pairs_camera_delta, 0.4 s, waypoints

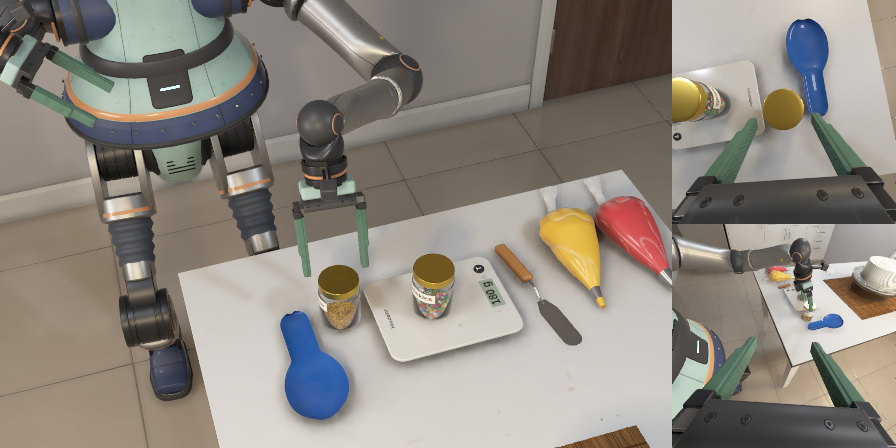R -368 -189 1469, 85 45 28, -12 68 -72, 80. L -1 62 1488, 10 92 37, -98 16 -12, 80. Camera 1182, -4 -72 -69

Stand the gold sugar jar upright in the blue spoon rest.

R: position x=+0 y=+0 z=+0 | L: position x=+9 y=+65 z=+25 rotation rx=-0.2 ry=+0.0 rz=+0.0
